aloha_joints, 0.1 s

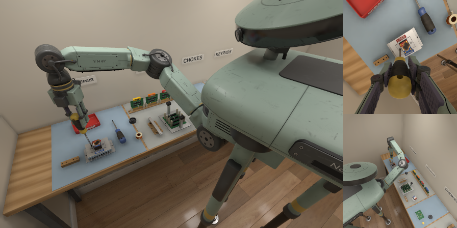R joints 7 116 -82 82 -65 101 126, 642 336 211, 0 -1 -100, -73 -69 0, 31. Torso joints 592. Base. Camera 66 419 637, 53 -56 -64, -71 -70 3
[0.117, 2.032, -1.431, 1.437, -1.128, 1.760, 2.206, 0.25, 0.592, 0.000, 0.000, 0.000]

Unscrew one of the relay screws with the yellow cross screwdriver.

[0.119, 2.046, -1.446, 1.440, -1.116, 1.746, 2.574, 0.00, 0.592, 0.000, 0.000, 0.000]
